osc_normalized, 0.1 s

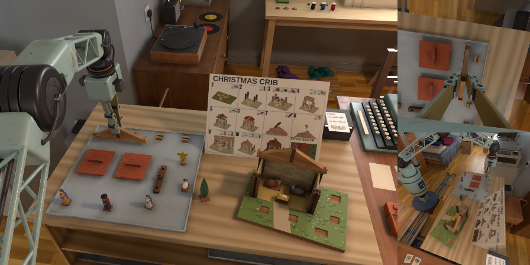R 1044 191 94, 1 0 -100, 100 0 1, 17. Base. Camera 185 -286 888, 73 13 -67, 16 -99 -2

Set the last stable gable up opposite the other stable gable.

[-0.001, 0.000, 0.022, 0.000, 0.000, 0.000, 1.00, 0.000, 0.000, 0.000]
